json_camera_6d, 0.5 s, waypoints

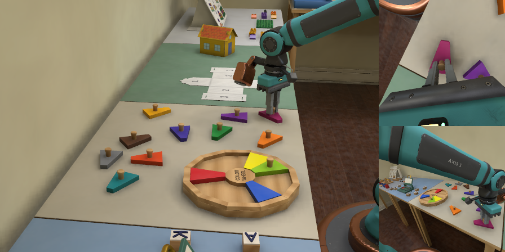R 268 -54 1608, 0 91 41, -74 27 -61, 16. Camera 632, 0 -91 -41
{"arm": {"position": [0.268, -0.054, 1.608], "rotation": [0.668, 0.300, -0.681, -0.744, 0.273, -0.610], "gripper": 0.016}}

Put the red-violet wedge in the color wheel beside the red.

{"arm": {"position": [0.256, -0.098, 1.559], "rotation": [0.732, 0.274, -0.624, -0.681, 0.299, -0.668], "gripper": 0.000}}
